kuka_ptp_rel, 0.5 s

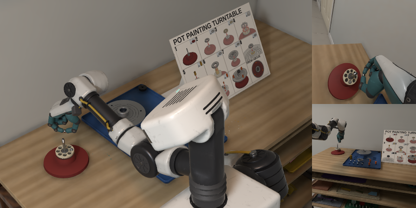R joints 69 -4 46 17 -76 -31, 735 -125 851, 0 0 -100, 82 57 0, 1, tips 18 34 106, 19 56 108, 7 45 65, -10 42 58, -21 41 53. Torso joints 245. Base. Camera -365 501 1930, 58 -54 -62, -68 -73 0

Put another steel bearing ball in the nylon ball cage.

PTP_REL {A1 -3.11, A2 0.53, A3 -1.17, A4 0.72, A5 3.92, A6 -1.84}
GRIP(0.0)
